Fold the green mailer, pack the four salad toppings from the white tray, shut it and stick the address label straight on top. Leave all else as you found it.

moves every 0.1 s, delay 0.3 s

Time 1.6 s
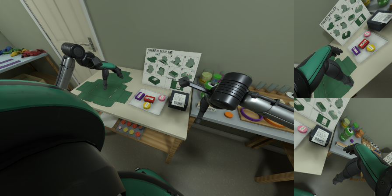C546 R556587311500600499559501581096t515488623i521606624m504606625r487607622l472604602e604551235 L451580361501600499441500419096t515512623i521394624m504394625r487393622l472396602e405584286 E535542

hold
R500503500e498513500 L500503500
R500511500e494535501 L500510500e504513501
R500520500e491554502 L501520500e506523502
R501526500499500501500e490561502 L501526501e507528502
R501528500e488560502 L501527501e506529501
R500525500500501500500e487557502 L500524500500500500500e506528501
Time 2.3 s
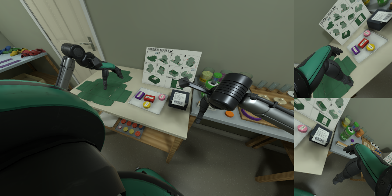C546 R555588311500600499559501581096t515488623i521606624m504606625r487607622l472604602e602554234 L450581360501600499441500419096t515512623i521394624m504394625r487393622l472396602e405584285 E535542

R499520499e485552504 L499519499e505525503
R500512499e485547506 L499512499e504522507
R500503499e486532505 Le503512506
Re491514502 L500499500
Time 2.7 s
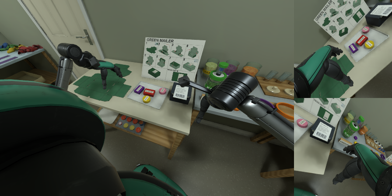C548 R553588307499600499559502581096t515488623i521606624m504606625r487607622l472604602e595568232 L448581357501600499441500419096t515512623i521394624m504394625r487393622l472396602e405585281 E535542

hold
hold
hold
hold
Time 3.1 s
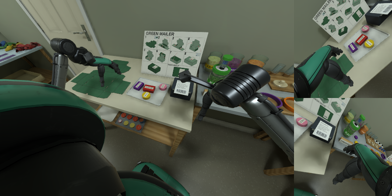C549 R551584305499600499559501581096t515488623i521606624m504606625r487607622l472604602e588577232 L446578355501600499441500419096t515512623i521394624m504394625r487393622l472396602e405586281 E535542

B500502500
B499506501
B499510502
B498514503
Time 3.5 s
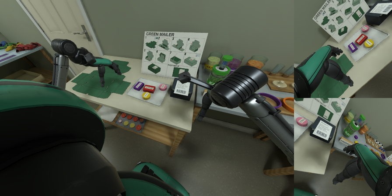C549 R551585306500600499559501581096t515488623i521606624m504606625r487607622l472604602e589577232 L446578355501600499441500419096t515512623i521394624m504394625r487393622l472396602e405586281 E535542

B497518504
B497522504
B497525505
B496529505
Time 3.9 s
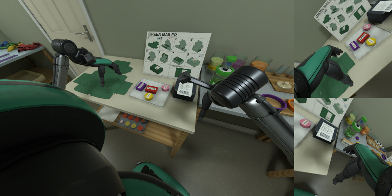C549 R551585306500600499559501581096t515488623i521606624m504606625r487607622l472604602e588577232 L446578355500600499441500419096t515512623i521394624m504394625r487393622l472396602e405586282 E535542

B495532506
B495535507
B494538508
B494541508
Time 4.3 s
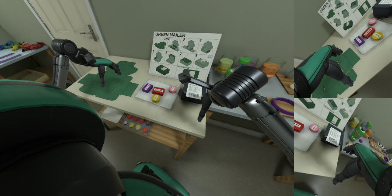C549 R551585306499600499559501581096t515488623i521606624m504606625r487607622l472604602e590577231 L446578355500600499441500419096t515512623i521394624m504394625r487393622l472396602e406586281 E535542

B494544508
B494546509
B493548509
B492550509
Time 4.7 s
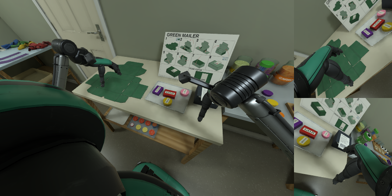C549 R551585306500600499559501581096t515488623i521606624m504606625r487607622l472604602e588577232 L446578355500600499441500419096t515512623i521394624m504394625r487393622l472396602e405586282 E535542

B492553510
B492554511
B492555511
B492556510
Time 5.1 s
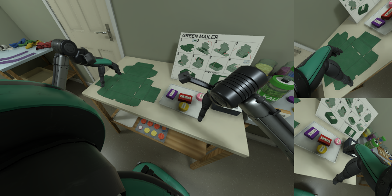C549 R551585306500600499559501581096t515488623i521606624m504606625r487607622l472604602e591577230 L446578355500600499441500419096t515512623i521394624m504394625r487393622l472396602e408586281 E535542

B492557511
B491558511
B491558511
B491558511
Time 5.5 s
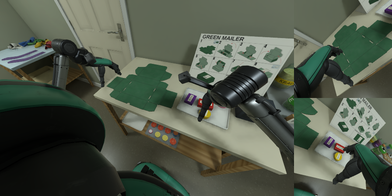C549 R551585306500600499559501581096t515488623i521606624m504606625r487607622l472604602e591577230 L446578355501600499441500419096t515512623i521394624m504394625r487393622l472396602e408586280 E535542

B492557511
B492557511
B492556511
B492555511
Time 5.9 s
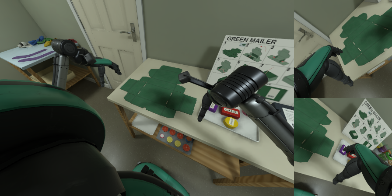C549 R551585306500600499559501581096t515488623i521606624m504606625r487607622l472604602e589577232 L446578355501600499441500419096t515512623i521394624m504394625r487393622l472396602e405586281 E535542

B492554510
B492553510
B492551510
B493548509
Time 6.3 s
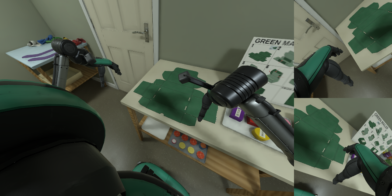C549 R551585306500600499559501581096t515488623i521606624m504606625r487607622l472604602e591577230 L446578355501600499441500419096t515512623i521394624m504394625r487393622l472396602e408586280 E535542

B493546509
B494544508
B494541508
B495538507
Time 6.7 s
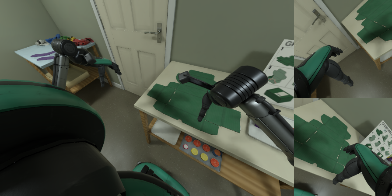C549 R551585306500600499559501581096t515488623i521606624m504606625r487607622l472604602e589577232 L446578355501600499441500419096t515512623i521394624m504394625r487393622l472396602e406586281 E535542

B495535507
B495532506
B495528506
B496525505
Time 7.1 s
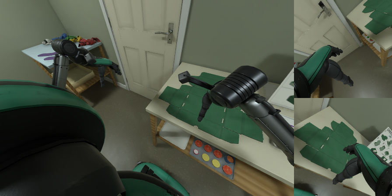C549 R551585306500600499559501581096t515488623i521606624m504606625r487607622l472604602e589577232 L446578355501600499441500419096t515512623i521394624m504394625r487393622l472396602e406586281 E535542

B497521504
B498518503
B498514503
B499510502
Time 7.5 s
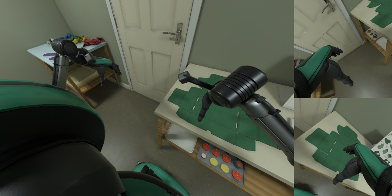C549 R552585306500600499559501581096t515488623i521606624m504606625r487607622l472604602e590577231 L446578355501600499441500419096t515512623i521394624m504394625r487393622l472396602e407586281 E535542

B499506501
hold
hold
hold
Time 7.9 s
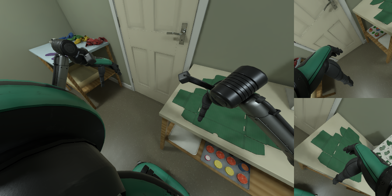C549 R552585306500600499559501581096t515488623i521606624m504606625r487607622l472604602e589577232 L446578355501600499441500419096t515512623i521394624m504394625r487393622l472396602e406586281 E535542

E490501
E466502
E432504
E399505
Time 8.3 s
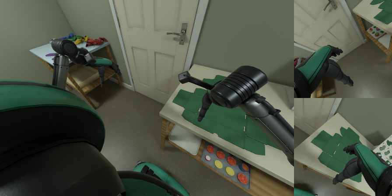C549 R551585306500600499559501581096t515488623i521606624m504606625r487607622l472604602e588577232 L446578355501600499441500419096t515512623i521394624m504394625r487393622l472396602e405586281 E535542

E377507
E371507
E382507
E410505
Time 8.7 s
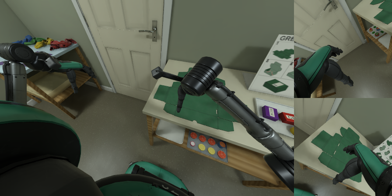C551 R528584318500600499534501594096t515488623i521606624m504606625r487607622l472604602e584576257 L413578335501600499466500406096t515512623i521394624m504394625r487393622l472396602e394585253 E519543

hold
hold
hold
hold
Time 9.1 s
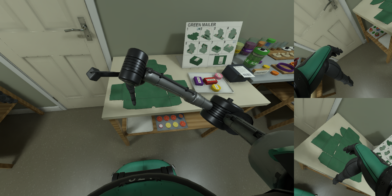C553 R485584321500600499488501599096t515488623i521606624m504606625r487607622l472604602e562576293 L374577286501600500512500401096t515512623i521394624m504394625r487393622l472396602e395584204 E492545

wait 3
Li500499500
Lt500505498i500494497m500497498r500499500
Lt499512494i500487493m500490494r500494497l500497498
Lt499518489i500481488m500486491r500490494l500493495
Lt502520486i500481487m500480486r500481487l498485488
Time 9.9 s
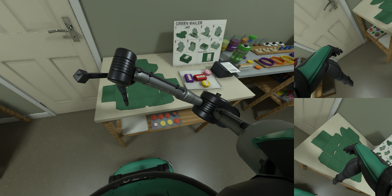C553 R480584321500600499483501598096t515488623i521606624m504606625r487607622l472604602e559576296 L371577279501600500517500402096t515512623i521394624m504394625r487393622l472396602e396584199 E489545

Lt499512490i500486488m500486489r500486489l498484486
Lt500506494i500493492m500491492
Lt500502497i500497496r500493494
Lm500498499r500495496l499496495
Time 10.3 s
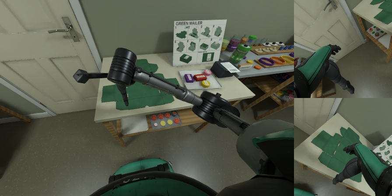C553 R480584321500600499483501598096t515488623i521606624m504606625r487607622l472604602e559576296 L371577279501600500517500402096t515530613i521378615m504379616r487382615l472389598e396584199 E489545

Ri500501500
Rt500495498i500506497m500503498r500501500
Rt499488494i500514492m500510494r500506497l500503498
Rt499482489i500520487m500518489r500511494l500507495
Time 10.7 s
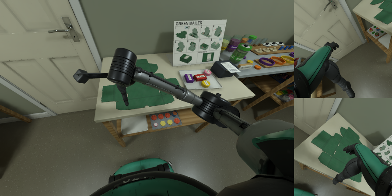C553 R480584321500600499483501598096t515488623i521606624m504606625r487607622l472604602e559576296 L371577279501600500517500402096t515536607i521371607m504370608r487370605l470377586e396584199 E489545

Rt501481486i500520485m500518487r500519487l498515488
Rt500488489i500513488m500511491r500514489l498516486
Rt500494493m500508493
Rt500498497r500507494
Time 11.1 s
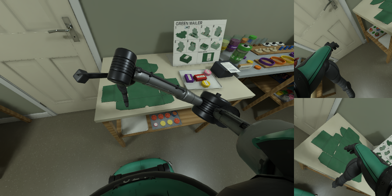C553 R480584321500600499483501598096t514477618i521617619m504616620r487612619l472606601e559576296 L371577279501600500517500402096t516536606i521371607m504369608r487369605l469376585e396584199 E489545

Rr500505496l499504495
R501500501 L501500501
R504501504500499500500 L505501505500501500500
R509503508t500503504i500495504m500496504r500495504l501498503 L511503511t499496504i500504504m500504504r500504504l501503503
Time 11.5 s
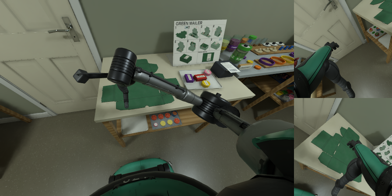C553 R480584321500600499483501598096t515464606i521630607m504630609r487627607l470622587e559576296 L371577279501600500517500402096t516536606i521371607m504369608r487369605l469376585e396584199 E489545

R516505514499498499500t500503503i500497502m500499501 L518506520499502501500t499497502i500501501m500502501r500505504
R522507519499497499500t500499500m500499501r500497503l501498502 L525509527499503501500t499500500m500501501r500503503
R527508525499496499500t500503503i500495504m500495504r500496503l501496504 L530511533499504501500t500497503i500504504m500505504r500504503l501502502
R529509527499495499500t500508506i500491507m500490508r500495504 L534513537499505500500t500492507i500510508m500509508r500505504l501505504
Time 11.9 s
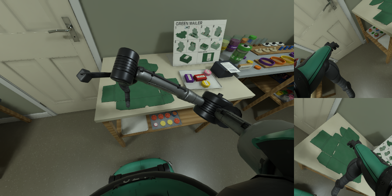C553 R482584323501600499482501598096t515466608i521628609m504629610r487628607l470623586e563576296 L374578282501600500516499401096t515535608i521372609m504371610r487371607l470378588e395584200 E489545

R530510528499495499500t500511508i500492506r500496503 L535513539499505500500t501489509i500507506m500506505l500500501
R530510528499495499500t500506504i500497501m500498500r500495504l501497504 L535513539499505501500t500493504i500504501m500502500r500505504l500501501
R531510528499496499500t500498499i500498502m500497502r500498502l500499501 L535513538499505501500t500502498i500503502m500504502r500503502l499503502
R531510528499496499500t500501501i500494505m500493505r500493505l501494505 L534513538499504500500t500499500i500508506m500509506r500507505l500505504
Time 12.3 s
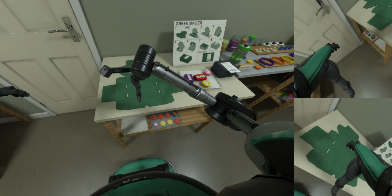C553 R494588333503600497475503597096t515471613i521621615m504622616r487623611l471619591e575575293 L387583297500600497510497401096t515529613i521379614m504378616r487377611l472385595e390581207 E489545

R531510528499495499500t500507504i500490507m500489508r500489507l500495505 L534513539499504500500t500493504i500509507m500511508r500511507l500505504
R530510528499495499500t500510506i500487507m500488507r500487507l500493505e521491494 L534512539499505501500i500512507m500512507r500512507l500506504
R530510527499495499500t500510506i500493504m500494503r500494503l499492505 L535512539499505501500t500493504i500508504m500505503r500505503l500505503
R530509527499496499500t500507504i500495503m500494502r500495502l500491506 L535512540500504500500t500493504i500507503m500505502r500505502l500506504
